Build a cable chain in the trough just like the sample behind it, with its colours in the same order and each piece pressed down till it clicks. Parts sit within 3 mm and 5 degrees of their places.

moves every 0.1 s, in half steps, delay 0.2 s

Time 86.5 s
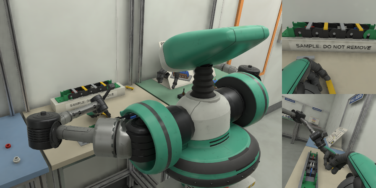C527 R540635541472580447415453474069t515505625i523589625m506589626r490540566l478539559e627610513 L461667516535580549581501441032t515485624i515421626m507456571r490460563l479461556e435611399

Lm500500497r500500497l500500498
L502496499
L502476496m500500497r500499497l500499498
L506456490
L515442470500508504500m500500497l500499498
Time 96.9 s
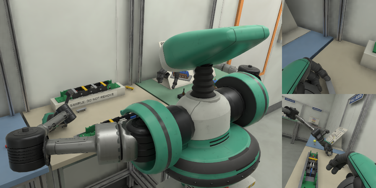C527 R540635541472580447415453474069t515505625i523589625m506589626r490540566l478539559e627610513 L412667488506580560599501489032t515486624i515422625m507457570r490460562l479460556e433607374

L508466498i501509499m500500497r500499497l500500498
L526452497501506502500
L552450494498518504500m500500497r500499498l500499498
L572456489497532506500
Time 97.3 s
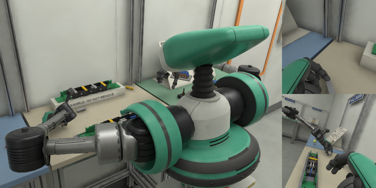C527 R540635541472580447415453474069t515505625i523589625m506589626r490540566l478539559e627610513 L413662488506580560599501489032t515486624i515422625m507456566r490459558l479460553e433606373

L587462487496546509500
L593472486494554510500t500491499m500499499r499499499l500499499
L593478489495556512500
L593484489495556512500e506490478
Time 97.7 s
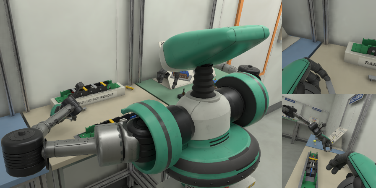C527 R540635541472580447415453474069t515505625i523589625m506589626r490540566l478539559e627610513 L429654486516582555593505464032t515486624i515422625m507456564r490459557l478459552e435604365

L594488488498556513500r500498499e505490481
L593492489500550512500
L585500488500540507500
L567510492500528504500
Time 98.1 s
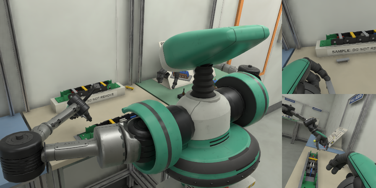C527 R540635541472580447415453474069t515505625i523589625m506589626r490540566l478539559e627610513 L449651483528586543571512431033t515486624i515422625m507455563r490457556l478458551e436603361

L543522494501516502500
L523524496500508500500
hold
hold
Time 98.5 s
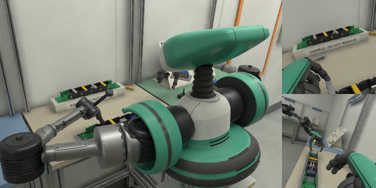C527 R540635541472580447415453474069t515505625i523589625m506589626r490540566l478539559e627610513 L462654481533587538557514419033t515486624i515422625m507455563r490457556l478458551e436604362

L500498500
hold
L500504500
L500512500
L500518500501502497500
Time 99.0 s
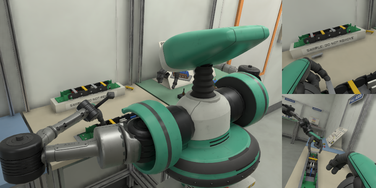C527 R540635541472580447415453474069t515505625i523589625m506589626r490540566l478539559e627610513 L463655481533587538557514419033t515486624i515422625m507455563r490457556l478458551e435604362

L499516498
L501510497500500500500
L503504494498498504500
L504502495491498508500
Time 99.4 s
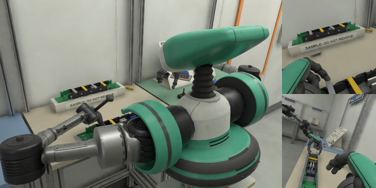C527 R540635541472580447415453474069t515505625i523589625m506589626r490540566l478539559e627610513 L463658481534586537556513418033t515486624i515422625m507455563r490457556l478458551e435605362

L503500501479498512500
L502502503475498509500
L500506504479498500500
L500508504486498496500
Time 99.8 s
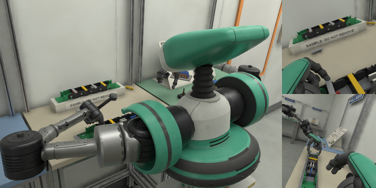C527 R540635541472580447415453474069t515505625i523589625m506589626r490540566l478539559e627610513 L463659480528592528557507418032t515485624i515421625m507455563r490457556l478458551e434603367

L502504503494500497500
L502502503502500492500
L498502501514500480500
L495506496519500473500
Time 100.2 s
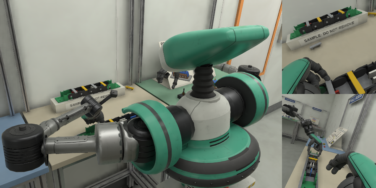C527 R540635541472580447415453474069t515505625i523589625m506589626r490540566l478539559e627610513 L463660481530593522557501418032t515485624i515421625m507455563r490457556l478458551e434603370

L493508495521500472500
L494508497516500479500
L496510498507500489500
L499510498502500496500
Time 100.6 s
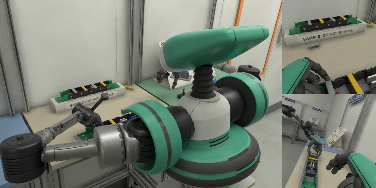C527 R540635541472580447415453474069t515505625i523589625m506589626r490540566l478539559e627610513 L463661481547581534558501418033t515486624i515421625m507455563r490457556l478458551e435605363

Lt499491499
hold
hold
L500502500
